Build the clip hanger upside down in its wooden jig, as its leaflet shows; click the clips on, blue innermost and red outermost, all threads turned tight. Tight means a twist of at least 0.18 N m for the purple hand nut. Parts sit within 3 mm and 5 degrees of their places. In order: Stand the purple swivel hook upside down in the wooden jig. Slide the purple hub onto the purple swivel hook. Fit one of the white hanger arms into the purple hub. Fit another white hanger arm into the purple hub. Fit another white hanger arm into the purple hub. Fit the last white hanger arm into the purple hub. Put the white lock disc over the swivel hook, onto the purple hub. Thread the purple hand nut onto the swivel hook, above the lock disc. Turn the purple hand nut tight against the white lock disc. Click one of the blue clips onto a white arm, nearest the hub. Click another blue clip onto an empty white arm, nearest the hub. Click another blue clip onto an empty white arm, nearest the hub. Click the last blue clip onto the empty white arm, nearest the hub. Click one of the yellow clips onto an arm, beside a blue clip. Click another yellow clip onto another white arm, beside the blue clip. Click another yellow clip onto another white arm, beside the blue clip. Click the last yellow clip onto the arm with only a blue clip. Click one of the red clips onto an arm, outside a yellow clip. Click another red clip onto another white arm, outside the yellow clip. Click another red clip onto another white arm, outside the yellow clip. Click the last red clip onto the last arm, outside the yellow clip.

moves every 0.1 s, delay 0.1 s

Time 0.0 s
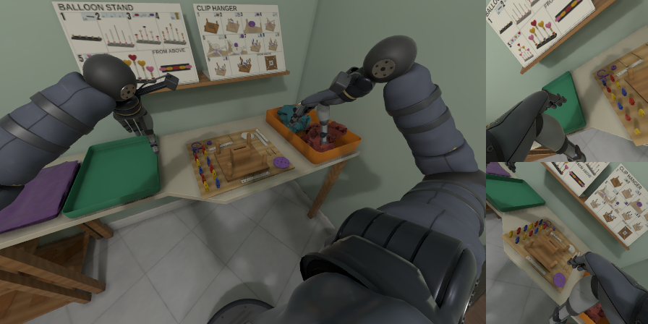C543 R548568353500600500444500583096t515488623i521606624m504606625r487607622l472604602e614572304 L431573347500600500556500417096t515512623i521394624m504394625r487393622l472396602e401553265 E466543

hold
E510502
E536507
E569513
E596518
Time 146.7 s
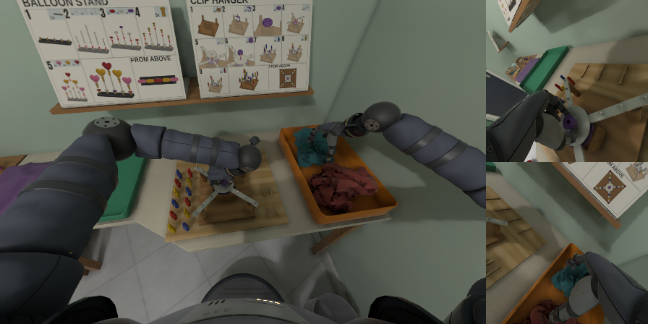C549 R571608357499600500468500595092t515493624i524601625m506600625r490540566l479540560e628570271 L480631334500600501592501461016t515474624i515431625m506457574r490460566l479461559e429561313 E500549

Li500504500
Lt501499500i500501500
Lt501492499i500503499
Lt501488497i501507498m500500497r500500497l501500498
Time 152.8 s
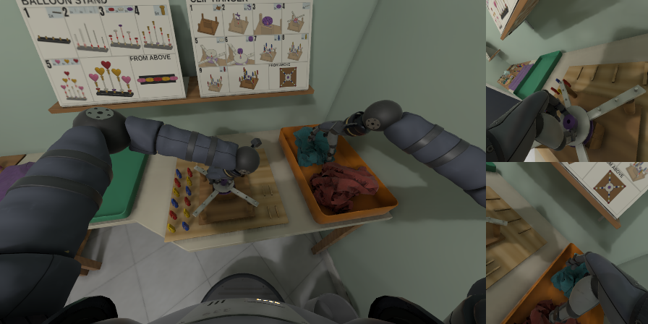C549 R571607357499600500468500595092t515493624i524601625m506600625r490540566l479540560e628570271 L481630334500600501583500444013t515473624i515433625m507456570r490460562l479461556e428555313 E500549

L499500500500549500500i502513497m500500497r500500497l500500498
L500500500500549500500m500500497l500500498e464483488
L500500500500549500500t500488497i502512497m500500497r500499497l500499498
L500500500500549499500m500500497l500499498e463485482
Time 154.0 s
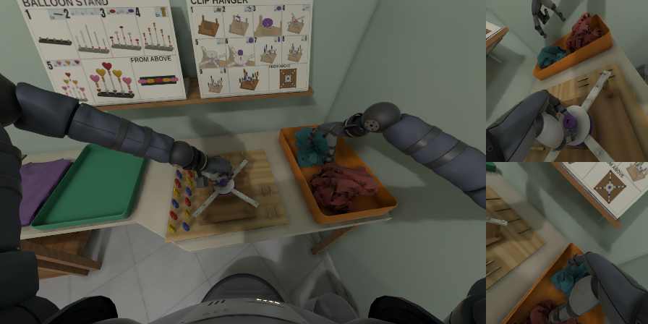C549 R571608357500600500468500595092t515493624i524601625m506600625r490540566l479540560e628570271 L480631335500600500414500449013t516472624i515433625m507455563r490458556l478459551e405530300 E500549

hold
hold
hold
Lt499489497i502513496l500499500
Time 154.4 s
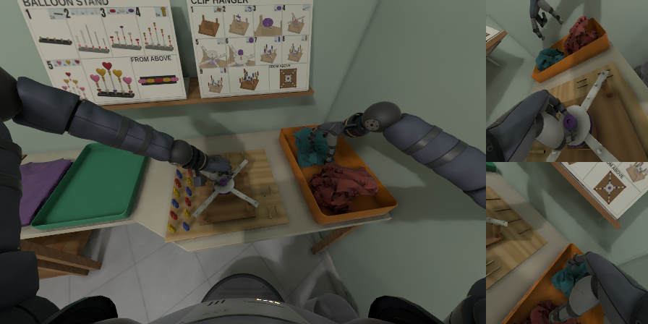C549 R571608357500600500468500595092t515493624i524601625m506600625r490540566l479540560e629570271 L480632335501600500413501450013t516472624i515433625m507455563r490458556l478459551e407528301 E500549

Lt499493498i501509498
Lt500498500i500502500l500501500
Lt500501500i500499500l500501500
Lt500502500i500497500
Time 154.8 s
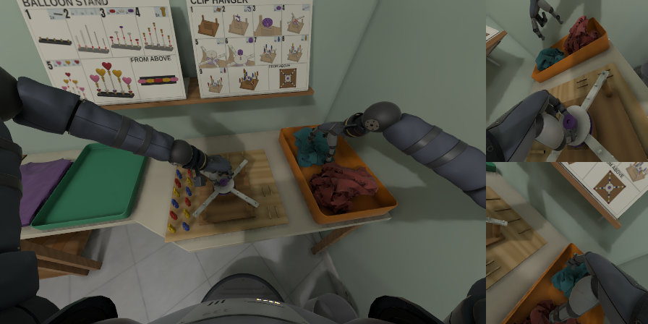C549 R571608357500600500468500595092t515493624i524601625m506600625r490540566l479540560e628570271 L480631335501600500413501450015t515473624i515432626m507455563r490457556l478459551e407528301 E500549

Lt500503500i500497500
hold
Li500498500
hold
L501500499500496500500
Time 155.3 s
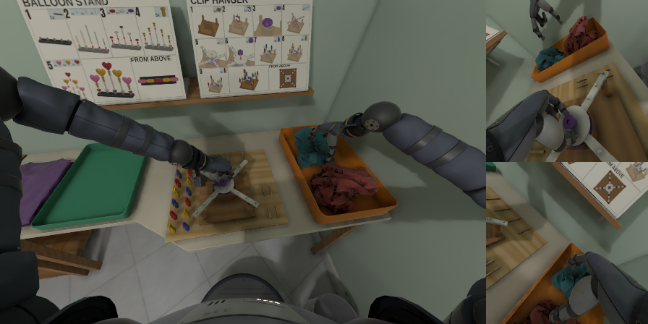C549 R571608357500600500468500595092t515493624i524601625m506600625r490540566l479540560e628570271 L480632335501600500413501450019t515476624i515429625m507455563r490457556l478459551e407528301 E500549

L501501498499484500500e472534495
L499501499500472500500t500501500m500501504r500500503l500500502
L497500501501463501500m500501505e481544497
L498500501500456501500
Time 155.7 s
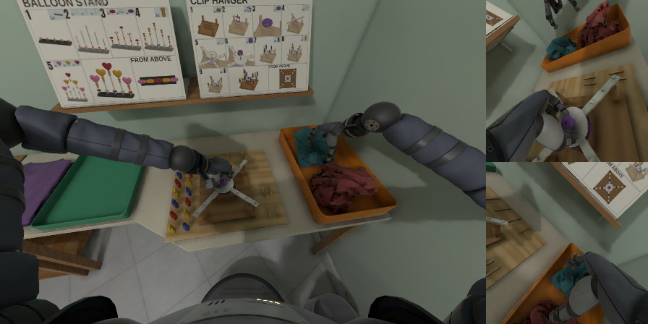C549 R571608357500600500468500595092t515493624i524601625m506600625r490540566l479540560e629570271 L481632334501600499431500427019t515477624i515428625m507456565r490458558l478459552e398540299 E500549

L501500501500452500500r500501501l501500501e516525513
L502500500501450500500m500500502r500502503l501500502
L501500500501450500500t500501500m500500503r500502503e537516521
L501500499500451500500m500500504r500501504
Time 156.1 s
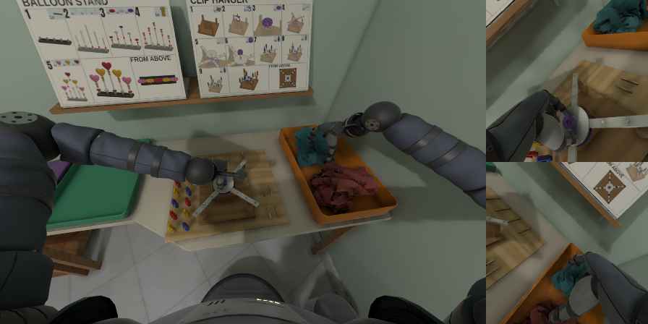C549 R571608357500600500468500595092t515493624i524601625m506600625r490540566l479540560e628570271 L480631334501600500496500400020t515477624i515428625m507456569r490459561l478459554e401552303 E500549

L501500499500451501500m500500502r500500504l500500502e543510519
L501501499500450501500m500500502r500500502l501502504e543510516
L501500500500450501500m499500502r500500502
L501500500499450501500l500501503e537510509
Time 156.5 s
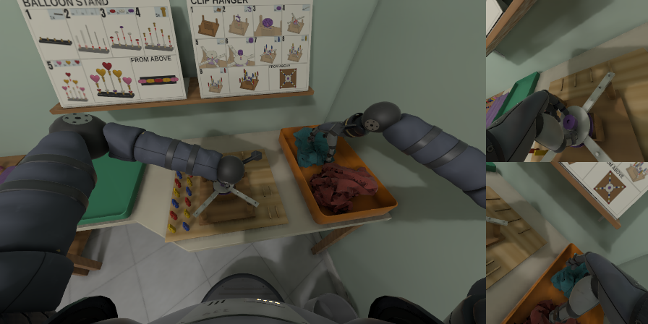C549 R571608357500600500468500595092t515493624i524601625m506600625r490540566l479540560e628570271 L480631334501600501565500424020t515478624i515428625m507457572r490460565l479460558e418557311 E500549

L501500499499460501500m500500502l500500501e531499507
L501500499500480501500
hold
hold
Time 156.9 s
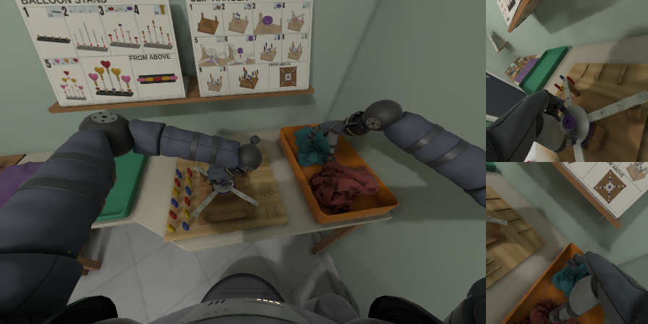C549 R571607357500600500468500595092t515493624i524601625m506600625r490540566l479540560e628570271 L480630334500600501592501460020t515478624i515428625m506457574r490460566l479461559e429558313 E500549

L499500500500500500500
L500500500t500496500i500505500
hold
Lt500496500i500505500
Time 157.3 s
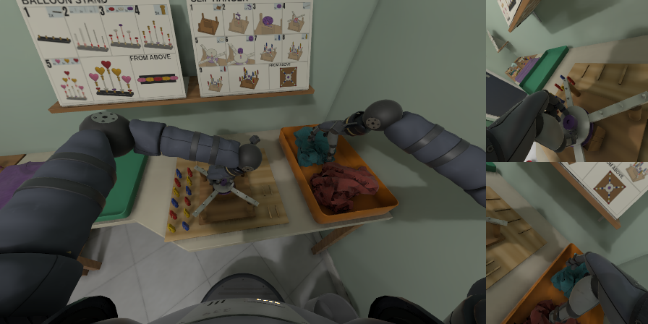C549 R571607357500600500468500595092t515493624i524601625m506600625r490540566l479540560e628570271 L481630334500600501592501461017t515476624i515430625m507457574r490460566l479461559e429558314 E500549

Lt500497500i501505500
Lt500497500i501506500
Lt500499500i500503499
Lt500494499i500507498m500500499r500500499l500500499
Lt501489497i501511497m500500497r500500497l500500497
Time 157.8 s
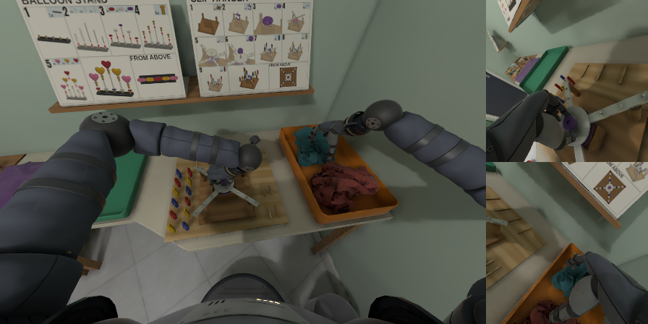C549 R571607357500600500468500595092t515493624i524601625m506600625r490540566l479540560e628570271 L481630334500600501592501460014t515474624i515434626m507457574r490460566l479461559e430558314 E500549

L500500500500509500500t501487497i502512497l501500497
L499500500500529500500t501486497i502513497m500500497r500500497
L499500500500543500500t501487497m500500497r500500497l501499498e475482495
L499500500500548500500t500488497i502513496m500500497l500500498
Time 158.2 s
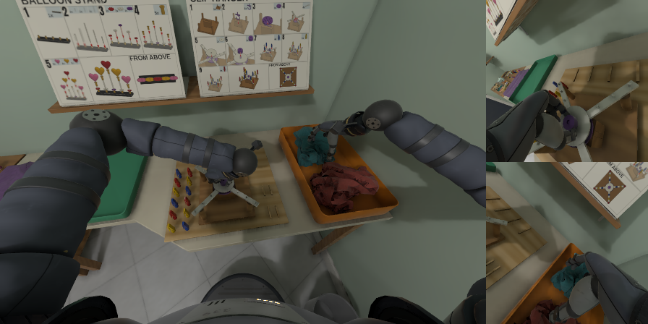C549 R571607357499600500468500595092t515493624i524601625m506600625r490540566l479540560e628570271 L480630334500600501577501436012t516472624i515434626m507457571r491460562l479461556e426556313 E500549

L499500500500549500500m500500497r500500497l500500498e466482489
L499500500500549499500m500500497l500500498
L499500500500549499500m500500497r499499497l500499498e461485482
L499500500500549500500
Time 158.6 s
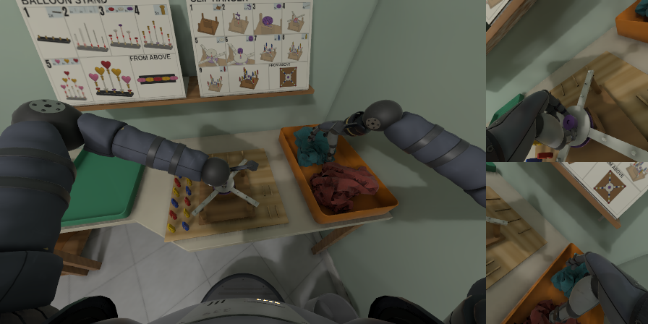C549 R571607357499600500468500595092t515493624i524601625m506600625r490540566l479540560e628570271 L480630334500600501523500403012t516472624i515435625m507456567r491460559l479460554e412549308 E500549

L499500500500549500500m500500497l500499498e467486480
L499500500500549499500
L499500500499546499500t499488497m500499498r500499499l500499499e490475488
L500500500499540499500
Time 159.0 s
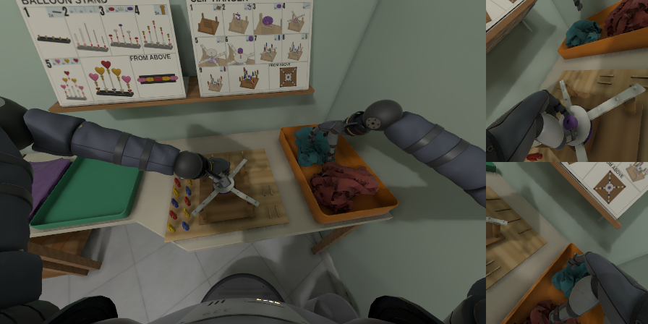C549 R571607357500600500468500595092t515493624i524601625m506600625r490540566l479540560e628570271 L480630334500600500444500417012t517472624i515434625m507456563r490459557l478459551e399542300 E500549

L500501500499535499500
L500500501500525499500t498489497m500499500r500498499e531463505
L500499501500512500500e519481503
hold
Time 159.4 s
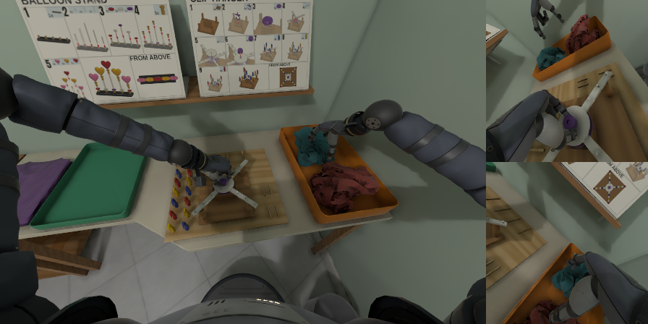C549 R571607357499600500468500595092t515493624i524601625m506600625r490540566l479540560e628570271 L480631334501600500413501450012t516472624i515434625m507455563r490457556l478458551e406527300 E500549

hold
hold
hold
Lt500491498i502510498
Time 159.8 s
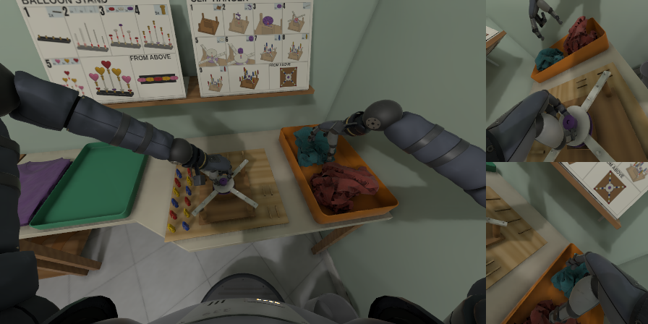C549 R571607357500600500468500595092t515493624i524601625m506600625r490540566l479540560e628570271 L480630334501600499413500451012t515472624i515434625m507455563r490457556l478458551e408525300 E500549

Lt500497499i501503499
Lt500501500i500499500
Lt500502500i500498500
L500500500t500503500i500497500
Lt500504500i500496500
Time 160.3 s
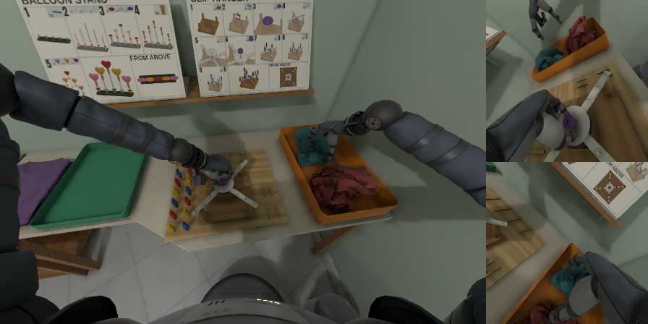C549 R571607357500600500468500595092t515493624i524601625m506600625r490540566l479540560e628570271 L480630335501600499413500451015t516474624i515432625m507455563r490457556l478458551e408525300 E500549

Li500497500m500500501r500501501l500500501
Lm500501505r500502503l501502503
L500500500500498500500m500501506r500503504l501502505e495505499
L501500499500487500500t500501500m499500506r500501506l500501504e474529496
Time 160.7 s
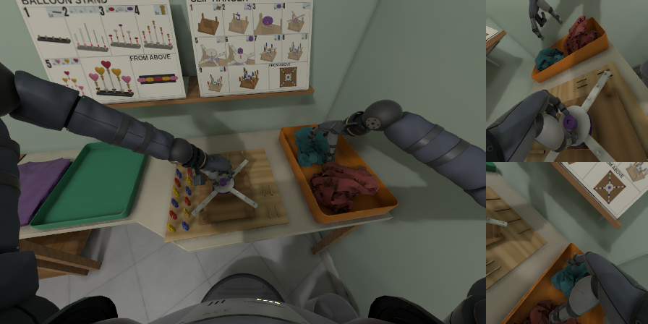C549 R571607357500600500468500595092t515493624i524601625m506600625r490540566l479540560e628570271 L480630335501600499413500451020t515477624i515428625m507455564r490458557l478459552e408525301 E500549

L500500499500474500500m499500505r500501504l500500503
L497500501500466500500m500500502r500500504
L498500501500460500500m500500502l500500502e491534502
L501500500501454500500m500500502r500500502
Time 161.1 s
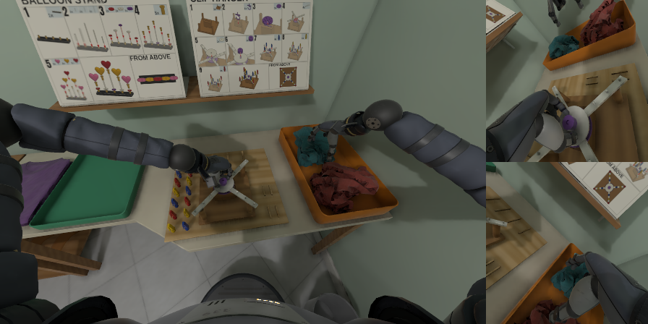C549 R571607357500600500468500595092t515493624i524601625m506600625r490540566l479540560e629570271 L481630335501600499434500425021t515478624i515428625m506456571r490460563l478460557e397541298 E500549

L503500500501451500500e525519518
L502500500500450501500r500500501l501500501
L501500500500450501500m500500501r500500501e541513522
L500501499500451501500
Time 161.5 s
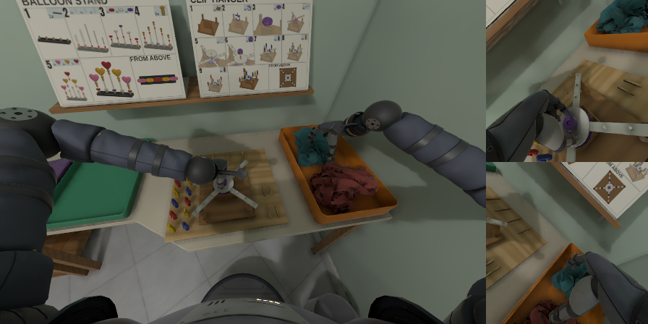C549 R571607357499600500468500595092t515493624i524601625m506600625r490540566l479540560e628570271 L480631335502600500500500400021t515478624i515428625m506456573r490460565l478460558e404551305 E500549

L500501499500451501500m500500501l500501501e542510517
Re500503501 L501501498499451501500e541509513
L502500499499451501500e537509510
L502500499499455501500e533502508
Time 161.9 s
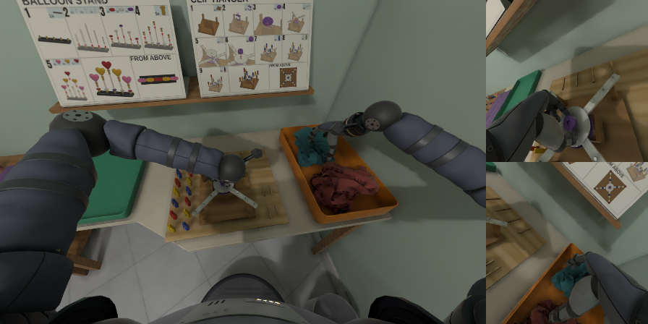C549 R571607357500600500468500595092t515493624i524601625m506600625r490540566l479540560e628570271 L480630335501600501567500426021t515478624i515428625m506456574r490460566l479461559e421556312 E500549

L501500499499473501500
hold
L500499500500499500500
hold
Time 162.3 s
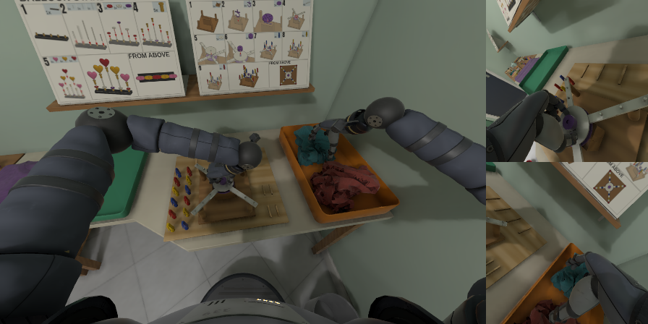C549 R571605357500600500468500595092t515493624i524601625m506600625r490540566l479540560e628569271 L481629334500600501592500461021t515478624i515428625m506456574r490460566l479461560e429555313 E500549

hold
L500501500t500496500i500505500
hold
Lt500496500i500505500
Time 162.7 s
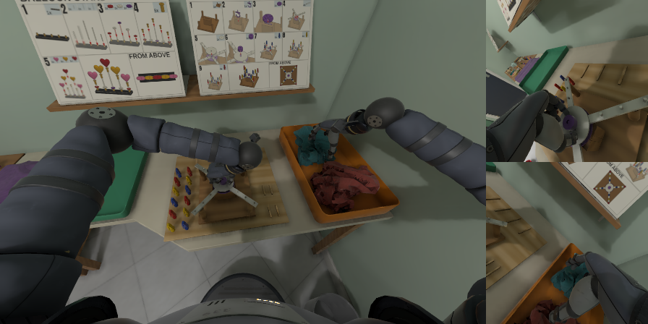C549 R571606357500600500468500595092t515493624i524601625m506600625r490540566l479540560e628569271 L481629335500600501592500461020t515477624i515429626m506456574r490460566l479461560e430555314 E500549

Lt500496500i500506500
hold
Lt500499500i500503499
Lt500494499i501507498m500500499r500500499l500500499
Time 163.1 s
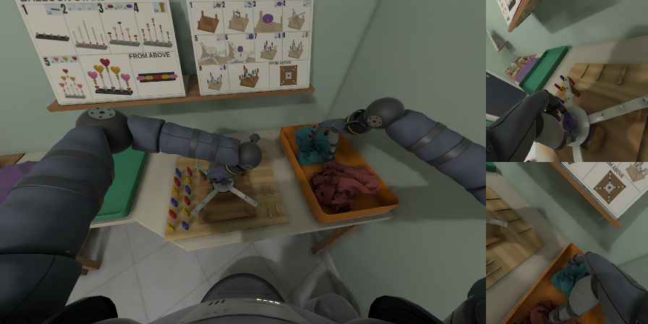C549 R571605357500600500468500595092t515493624i524601625m506600625r490540566l479540560e628569272 L481629335500600501592500461014t515474625i515434626m506456574r490460566l479461560e430555314 E500549

Lt501489497i502511496m500500497r500500497l501500497
L500500500500505500500t501487496i502512496
L500500500500524500500t501486496i502513496m500500497r500500497l501499497
L499499500500543500500t500487497m500500497r500500497l501499497e478482495
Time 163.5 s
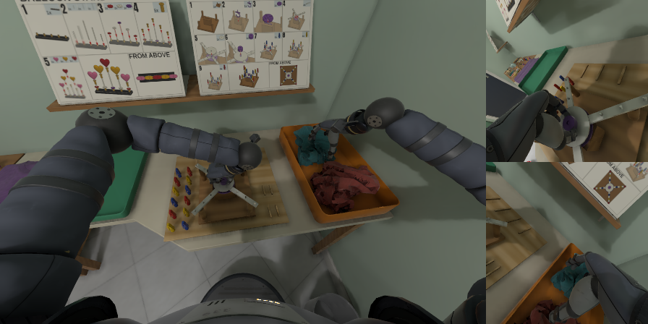C549 R571606357500600500468500595092t515493624i524601625m506600625r490540566l479540560e628569271 L481629335500600501592500460013t516473624i516435625m506456572r490460564l479461558e429555314 E500549

L499499499500551500500m500500497r500500497
L499500499500553500500m500500497r500500497l500500498
L499500500500553500500e459484484
L499499500500553499500m500500497r500499497l500500498
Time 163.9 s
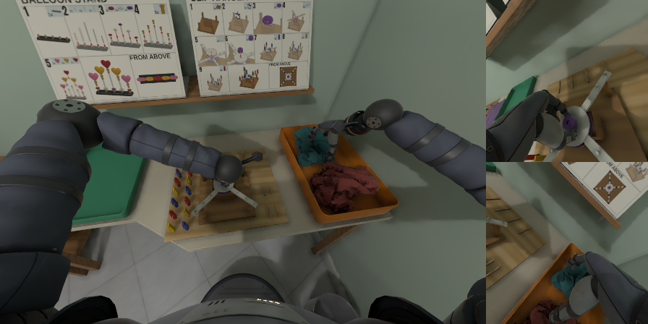C549 R571606357499600500468500595092t515493624i524601625m506600625r490540566l479540560e628569271 L481630335500600500541500409012t516473624i516435625m506456568r490460560l479460554e417549310 E500549

L499499500500553499500e457486477
L499500500500552499500m500500497l500499498
L499500500500551499500r499499499e479479483
L499500500500548499500
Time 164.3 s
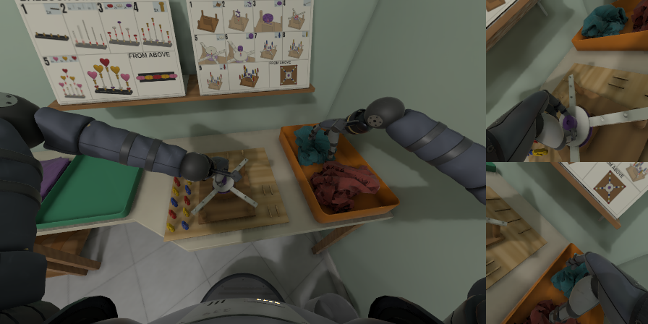C549 R571605357500600500468500595092t515493624i524601625m506600625r490540566l479540560e629569271 L481629334500600500464500407012t516472624i516435625m507456565r491459557l479460552e401542301 E500549

L499500500500532499500m500499499r499499499l500499499
L499500501500516499500e505487499
L499500501499509500500e504493500
L499500501500507500500
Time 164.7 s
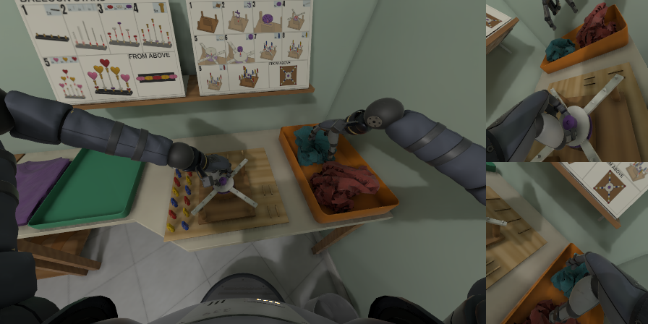C549 R571606357499600500468500595092t515493624i524601625m506600625r490540566l479540560e628569271 L480629334501600500423501436012t516472624i516435625m507455563r490458556l478458551e400533299 E500549

L500500500500507500500
L500500500500507500500
L500500500500507500500
L499500500500507500500e517483502
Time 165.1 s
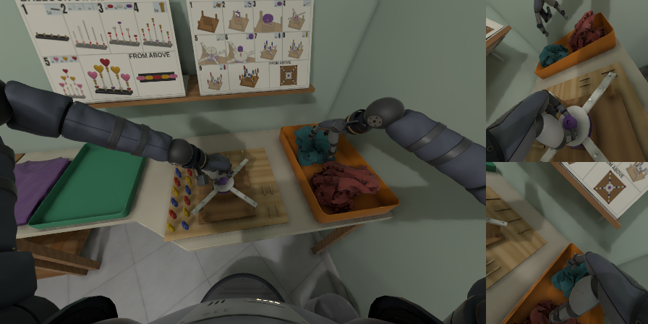C549 R571605357500600500468500595092t515493624i524601625m506600625r490540566l479540560e628569271 L481629334501600500417500445012t516472624i516435625m507455563r490458556l478458551e404529299 E500549

L499500500499507500500e512489502
L500500501500507500500e501500501
L500500501501510500500
L500500500500513500500
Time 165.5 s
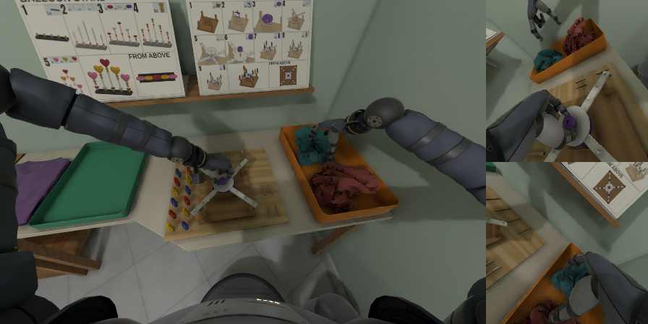C549 R571606357499600500468500595092t515493624i524601625m506600625r490540566l479540560e628569271 L480629335501600499411500454012t516472624i516435625m507455563r490458556l478458551e407525300 E500549

L499500499499514500500
L499500500500518500500e475545494
L500500500500526500500e480554495
L500500500500533500500
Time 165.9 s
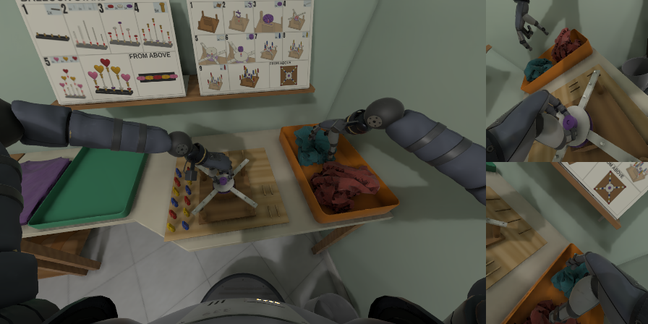C549 R571605357500600500468500595092t515493624i524601625m506600625r490540566l479540560e629569271 L481629335500600499403500474012t516472624i516435625m507455563r490458556l478458551e396542298 E500549

L499500501500540499500
L500500501500548500500
L501500500500552500500e535515521
L501500500500553500500
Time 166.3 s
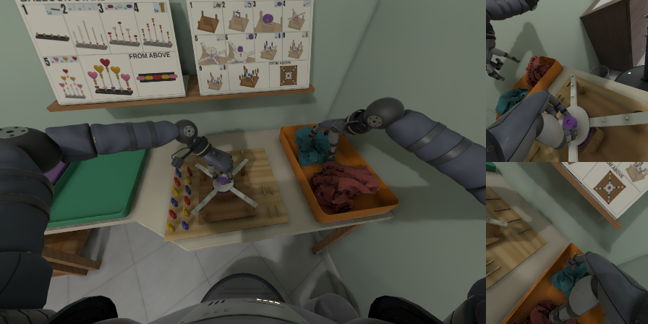C549 R571605357500600500468500595092t515493624i524601625m506600625r490540566l479540560e629569272 L481629335500600499405500532012t516472624i515434625m507455563r490458556l478458551e399559301 E500549

L501500500500553500500t499488497r500499500e545504521
L501500500501553500500
L501500500501554501500e546497515
L500500500501554501500
